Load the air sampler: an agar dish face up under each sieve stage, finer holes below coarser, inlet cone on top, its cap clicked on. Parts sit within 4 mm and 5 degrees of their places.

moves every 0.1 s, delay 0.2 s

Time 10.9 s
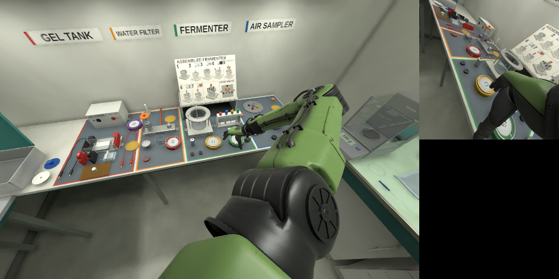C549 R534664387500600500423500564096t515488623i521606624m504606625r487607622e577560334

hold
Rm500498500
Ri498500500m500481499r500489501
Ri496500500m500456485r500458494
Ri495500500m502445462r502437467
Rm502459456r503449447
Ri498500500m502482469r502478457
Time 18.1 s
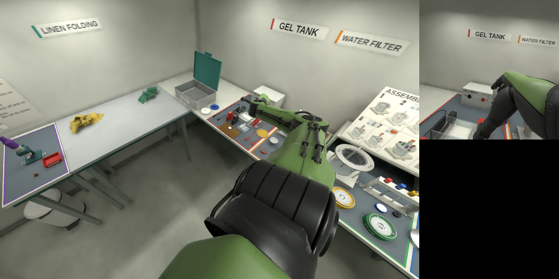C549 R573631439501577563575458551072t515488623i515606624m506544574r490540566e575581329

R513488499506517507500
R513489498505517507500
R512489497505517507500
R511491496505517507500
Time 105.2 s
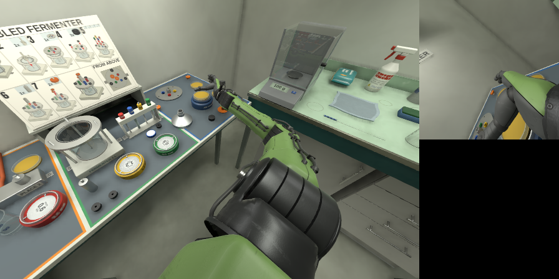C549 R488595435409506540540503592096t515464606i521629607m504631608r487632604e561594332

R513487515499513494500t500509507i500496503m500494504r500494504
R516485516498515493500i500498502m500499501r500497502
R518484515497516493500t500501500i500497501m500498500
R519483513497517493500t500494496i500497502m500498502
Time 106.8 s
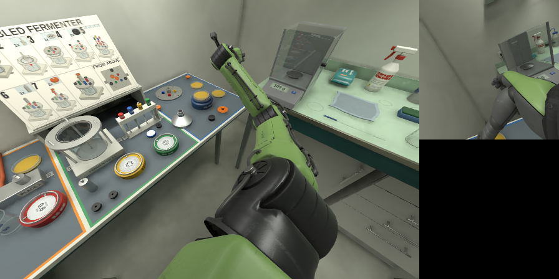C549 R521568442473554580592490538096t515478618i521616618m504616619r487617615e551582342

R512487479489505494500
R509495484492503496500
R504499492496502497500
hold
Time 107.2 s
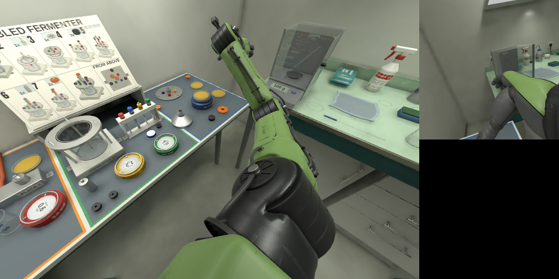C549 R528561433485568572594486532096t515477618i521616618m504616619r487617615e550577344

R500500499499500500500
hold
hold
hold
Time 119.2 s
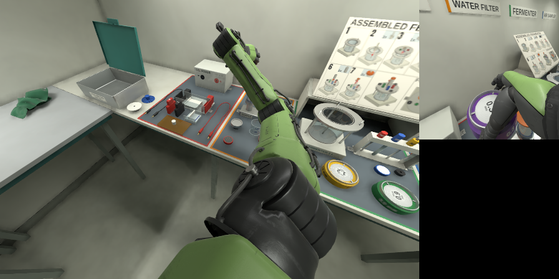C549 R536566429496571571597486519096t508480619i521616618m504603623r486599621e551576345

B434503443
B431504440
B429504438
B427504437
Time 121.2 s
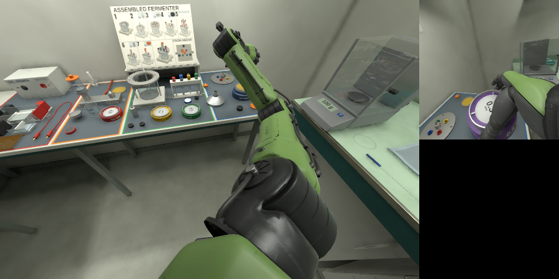C549 R536566429496571571597486519096t508481619i521616618m504603623r486599621e554576343

hold
hold
hold
hold
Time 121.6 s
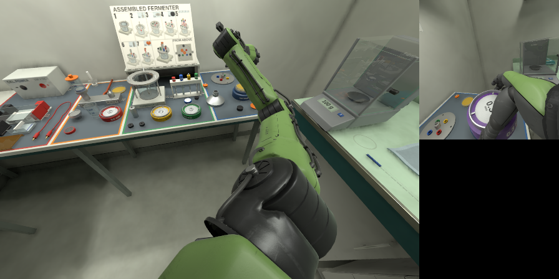C549 R536566429496571571597486519096t508481619i521616618m504603623r486599621e554576343

R503503511500499500500 B500500500
R508508522500497500500
R512515531500496500500
R516519536500495500500
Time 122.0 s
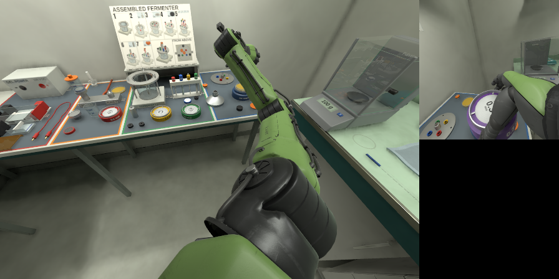C549 R537567432495571571597486521096t508480619i521616618m504603623r486599621e554576343

R518523537500495500500
R520525535501494500500
R520527531501495500500
R519527526501495500500
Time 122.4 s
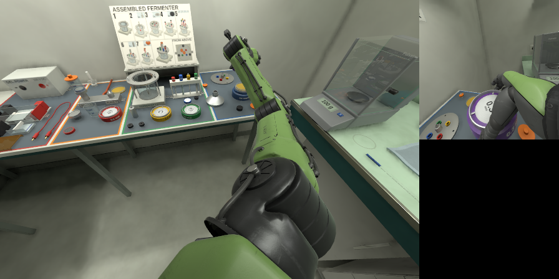C549 R544576447490571570595486527096t508480619i521616618m504603623r486599621e551577344

R515524518501496500500
R511518512500497500500
R506509505
R502502501
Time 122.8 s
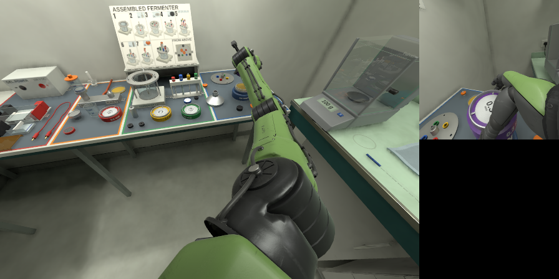C549 R551587457486570569593486533096t508480619i521616618m504603623r486599621e549577344

hold
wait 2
R500512501501499500500
R500525502501498500500
R500532502500497500500
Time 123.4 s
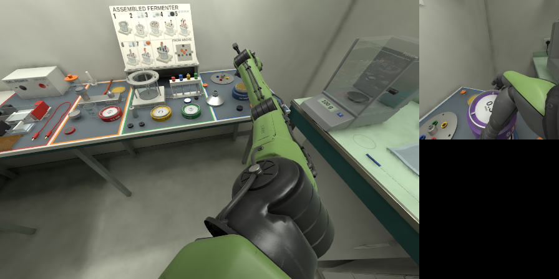C549 R552588458485571569593486534096t508480619i521616618m504603623r486599621e548577345

R500530502500497500500
R499525500
R499520499500498500500
R500514500
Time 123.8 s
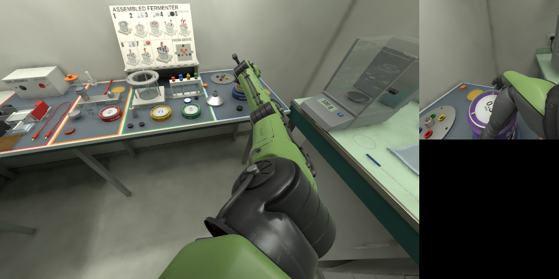C549 R552600459483570569592486537096t508480619i521616618m504603623r486599621e548581343

R500512500500499500500
R500509500500499500500
R499507499500499500500
R500505499
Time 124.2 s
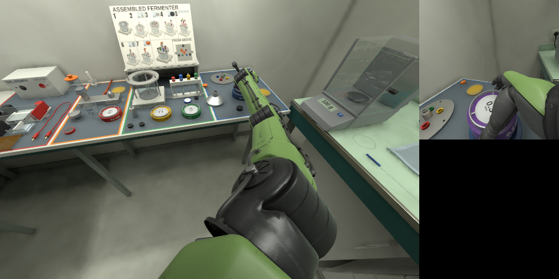C549 R552608459481570569591486539096t508480619i521616618m504603623r486599621e548583343

R500505499500499500500
R500502500
hold
hold
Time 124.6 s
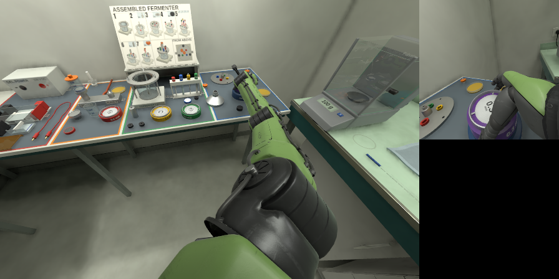C549 R551610459480570569590486540096t508480619i521616618m503603623r486599621e548584342

R500501500t498505502m500497500r501494501
Rt501500500m500500501r501500500
Rt500499499i500502499m500502500r500502500
Rt499499499i500503498m500503500r500503500
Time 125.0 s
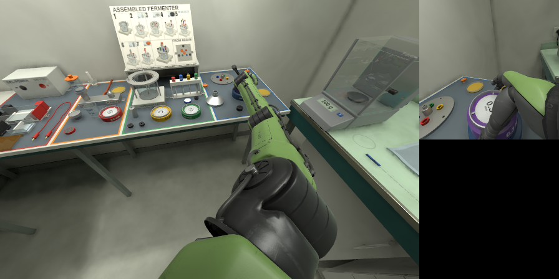C549 R551610460480570568590486541096t509480619i521616618m503603623r485599621e547584343

Rt499495497i500505497m500504500r500503500
Rt500496497i500508494m500510497r500510498
R501499499t505490493i500510492m501521487r501525487
Rt510487489i500508493r502522487
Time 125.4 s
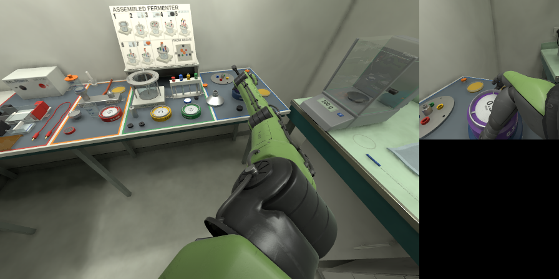C549 R551611460480570568590486541096t509477617i521619616m503606624r485602621e548584343

Rt508491492
Rt502496496i500502498m500507494r501507494
Rt500499499r500505496
hold
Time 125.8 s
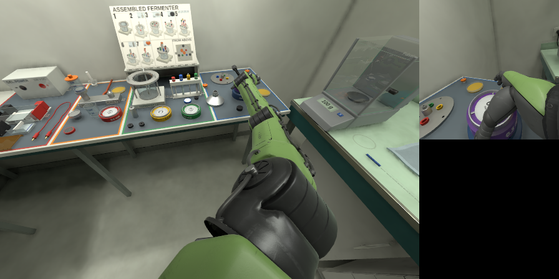C549 R551611460480570569590486541096t517464607i521629608m504626611r487626608e548584342

R500498499t499500499
R499487499500502500500t498501499
R499474498500504500500t497501500
R497464495499506501500t499500500
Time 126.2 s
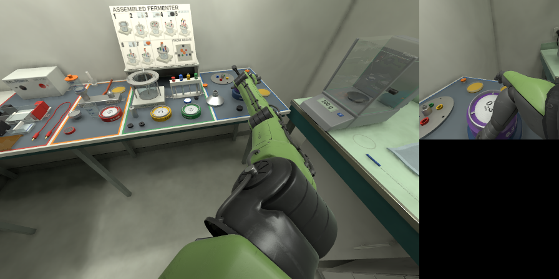C549 R551610459480570569590485541096t516463607i521629607m504631608r487631605e548584342

R496461491499507502500
R495462485499509502500
R495465480498510503500t501500499
R494468475498511504500
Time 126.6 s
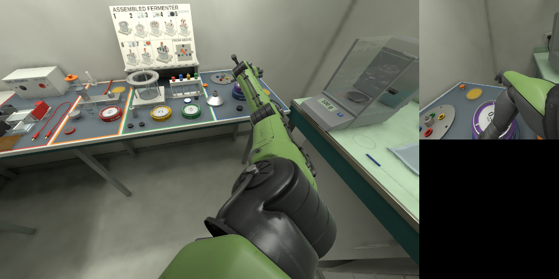C549 R551597457485570569593487534096t514464607i521629607m504631608r487631604e549580344

R494470472499512504500
R494474469499513504500
R495477467498513504500
R495479465498513504500
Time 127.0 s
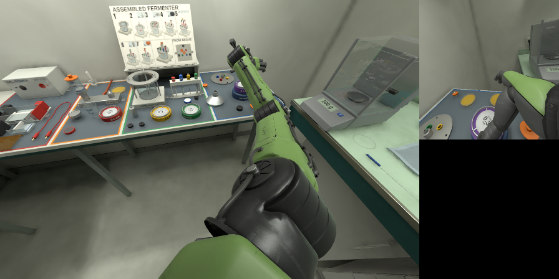C549 R549583448493571570598492518096t515464606i521630607m504631608r487631604e551578344

R496482466499512503500
R497486471499510503500
R498491477499508502500
R499495487
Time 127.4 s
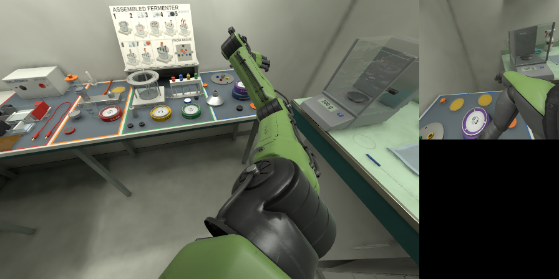C549 R547574433502572569600498500096t515464606i521630607m504631608r487631604e553576343

R500499496500502500500
hold
R500500500
hold
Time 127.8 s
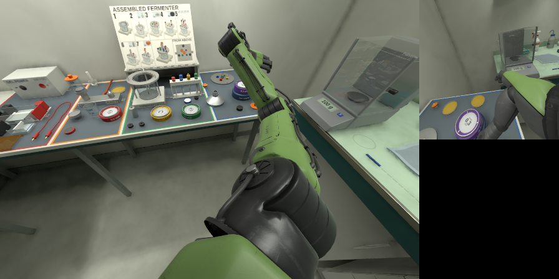C549 R547572427505572569600500492096t515464606i521630607m504631608r487631604e554576343

Rt500502503i499497503m500492504r500499501
Rt502507508i497495507m500461508r500481508
Rt499516514i495483514m501428491r500434503
Rt497519513i495480513m502427467r502418477
Rt501516509i497487508m502454460r503436453
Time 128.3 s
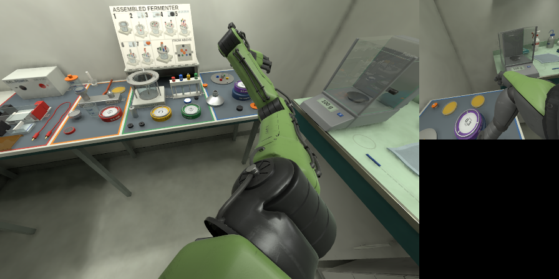C549 R547572427506572569600500492096t516466609i520628610m504618613r487626607e554576343

Rt501510504i499490504
Rt501505502m501496491
Rm500499498r500499495
Rm500500499
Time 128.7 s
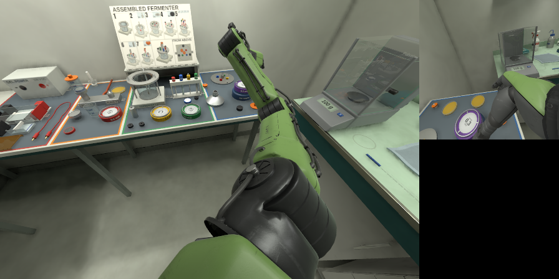C549 R547572427506572569600500492076t516486622i515608623m506544577r490541572e554576343

B506500504
B516500511
B528500520
B539501527
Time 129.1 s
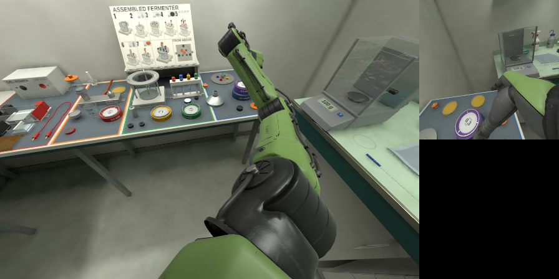C549 R547572427505572569600500492070t515488623i515602625m506544574r490540567e553576344

R496501502 B549501533
R497501501500500500500 B557502538
R498500500 B563502542
B567503546
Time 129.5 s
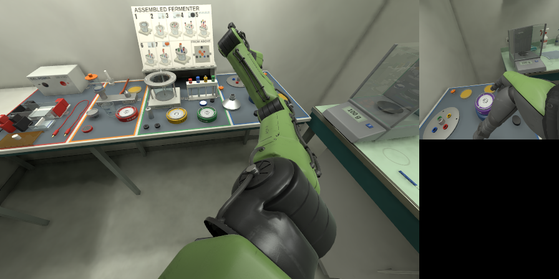C549 R547572427505572569600500492070t515488623i515602625m506544574r490540567e553576344

B568503546
B567503546
B564502543
B560502541
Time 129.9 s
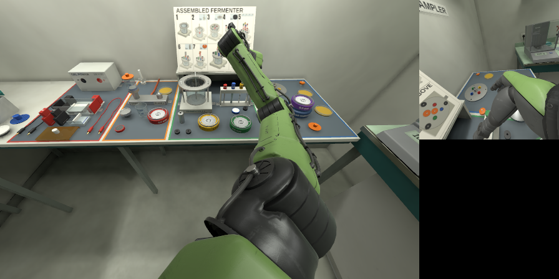C549 R546572427505572569600500492070t515488623i515602625m506544574r490540567e554576343

B553502537
B544502532
B534501523
B524501515
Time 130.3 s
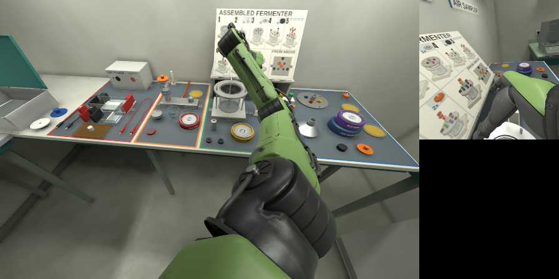C549 R547572427505572569600500492070t515488623i515602625m506544574r490540567e554576343

R504498498 B512500507
B503500509
B499500523
R499499499 B499500541
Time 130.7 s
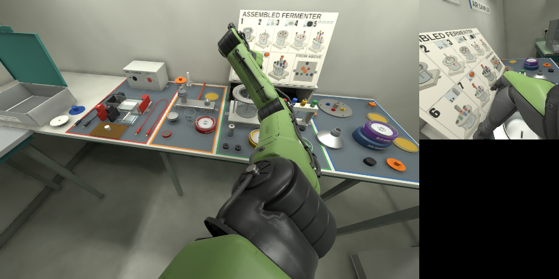C549 R547572427506572569600500492070t515488623i515602625m506544574r490540567e555576343

B500500548
B500500541
B500500523
hold
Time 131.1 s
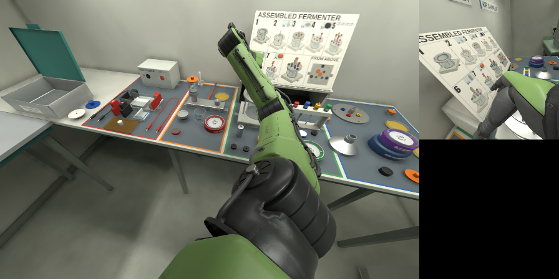C549 R546572427505572569600500492070t515488623i515602625m506544574r490540567e554576343

R503499499
hold
hold
hold
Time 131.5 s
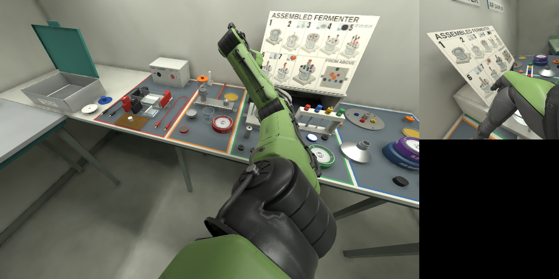C549 R547572427505572569600500492070t515488623i515602625m506544574r490540567e553576344

hold
R491501503500496500500
R481504507500491500500
R475508511500488500500
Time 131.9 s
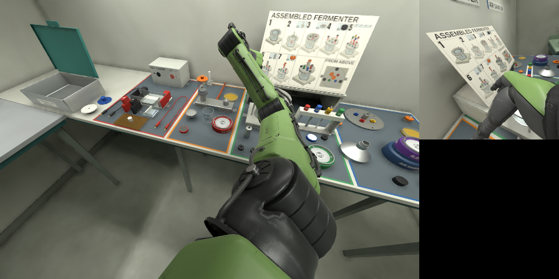C549 R547572427505572569600500492070t515488623i515602625m506544574r490540567e554576343

R475513515500488500500
R481523518500489500500
R487534520500492500500
R493542519500494500500
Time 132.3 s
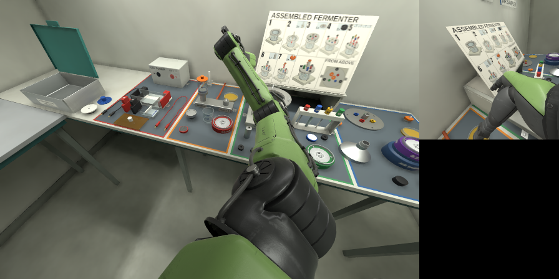C549 R538575432495572569600500507070t515488623i515602625m506544574r490540567e550579344

R497546516500496500500
R500548512500497500500
R501548509501497500500
R502544506501497500500
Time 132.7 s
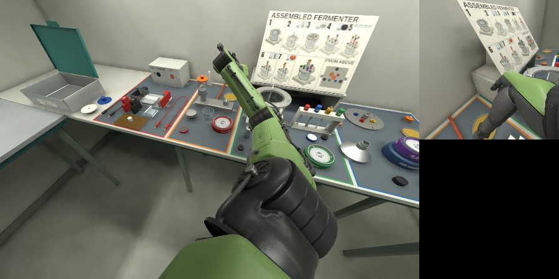C549 R534592439489573568599500517070t515488623i515602625m506544574r490540567e548585342

R501539503500497500500
R501530501500498500500
R500521500500498500500
R499511499
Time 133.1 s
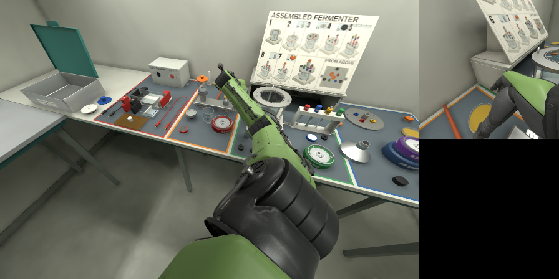C549 R534611442486572568598500521070t515488623i515602625m506544574r490540567e549591339

R500504499
hold
hold
hold
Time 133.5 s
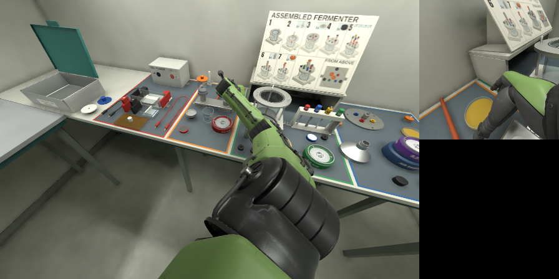C549 R534617442484572567597500523070t515488623i515602625m506544574r490540567e549593338

R499503507500497500500
R499507513500495500500
R499511514500494500500
R499512513500494500500
R499512510500494500500
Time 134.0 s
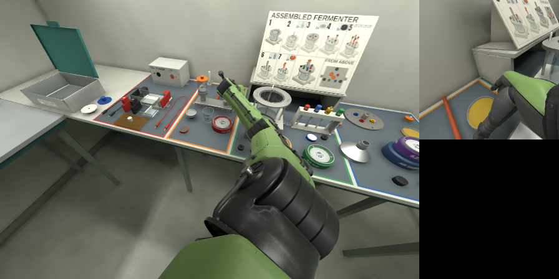C549 R534619445481572566596500527070t515488623i515602625m506544574r490540567e548593338

R499512507500495500500
R499510504500497500500
R500507502500498500500
hold
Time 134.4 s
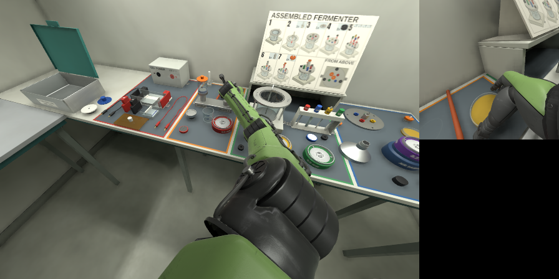C549 R533624449476573564594500535070t515488623i515602625m506544574r490540567e545593339

hold
hold
Rt500508501i500492500
Rt500511501i500488500
Rt500513501
